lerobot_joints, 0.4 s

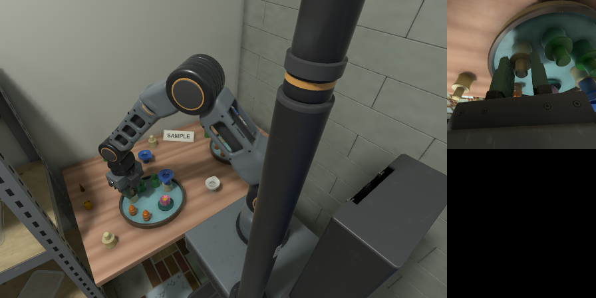R joints -36 31 108 0 41 16, 419 257 63, 1 0 -100, 34 -94 0, 26. Torso joints 518. Base. Camera -175 357 704, 59 -48 -65, -61 -79 4
{"j1.pos": -35.6, "j2.pos": 31.1, "j3.pos": 108.0, "j4.pos": -0.3, "j5.pos": 40.7, "j6.pos": 15.8, "grip.pos": 28, "t1.pos": 517.7, "forward.pos": 0.0, "left.pos": 0.0, "turn_left.pos": 0.0}

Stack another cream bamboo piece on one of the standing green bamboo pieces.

{"j1.pos": -39.0, "j2.pos": 25.3, "j3.pos": 107.4, "j4.pos": -0.3, "j5.pos": 47.0, "j6.pos": 19.1, "grip.pos": 34, "t1.pos": 517.6, "forward.pos": 0.0, "left.pos": 0.0, "turn_left.pos": 0.0}
